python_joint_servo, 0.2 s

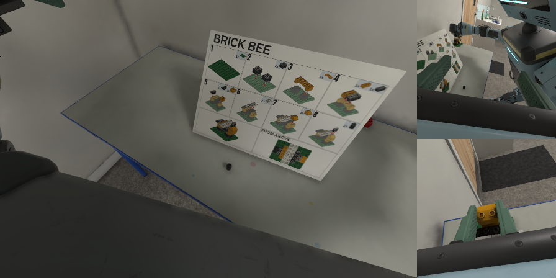R joints 108 60 -82 55 -149 94 102, 520 -752 92, -22 -81 -54, -97 26 0, 30. L joints 66 52 16 105 -32 95 -36, 377 323 370, -13 -99 -7, -99 13 0, 110. Torso joints 313. Base. Camera 210 18 450, 52 14 -84, 26 -97 0
right.servo_j([1.887, 1.046, -1.427, 0.959, -2.608, 1.636, 1.785])
right.gripper.move(0.030)
left.servo_j([1.145, 0.906, 0.278, 1.840, -0.567, 1.658, -0.629])
left.gripper.move(0.110)
torso.move(0.313)
base.move(0.000, 0.000, 0.000)

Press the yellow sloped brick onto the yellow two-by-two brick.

right.servo_j([1.884, 1.047, -1.426, 0.963, -2.607, 1.638, 1.788])
right.gripper.move(0.000)
